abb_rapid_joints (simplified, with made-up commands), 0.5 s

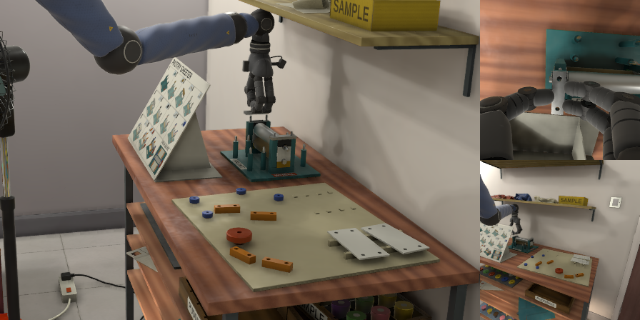R joints 40 9 4 57 26 -98 95, 961 -443 902, 0 0 -100, -63 -78 0, 12, tips 0 -20 159, 15 15 160, -15 15 160. Torso joints 930. Base. Camera -1008 -1557 1464, 82 49 -30, 52 -85 4
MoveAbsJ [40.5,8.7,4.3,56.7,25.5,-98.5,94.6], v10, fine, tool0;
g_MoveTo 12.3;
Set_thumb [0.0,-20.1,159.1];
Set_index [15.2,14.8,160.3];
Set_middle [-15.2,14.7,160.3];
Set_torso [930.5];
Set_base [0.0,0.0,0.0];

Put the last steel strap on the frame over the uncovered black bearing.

MoveAbsJ [41.2,8.5,5.2,54.2,25.2,-96.4,94.3], v30, fine, tool0;
g_MoveTo 0.0;
Set_thumb [0.0,-12.1,154.9];
Set_index [15.2,9.3,157.6];
Set_middle [-15.2,8.8,157.2];
